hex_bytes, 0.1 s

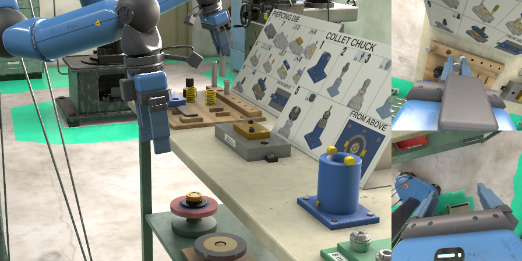R -72 349 1099, 11 99 -6, 30 -9 -95, 94. L 84 339 1968, 29 95 15, 46 0 -89, 19. Base. Camera 489, 0 29 96, 100 0 0

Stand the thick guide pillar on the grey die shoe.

8008008008008008000007D79177907D5801884FEF800800800
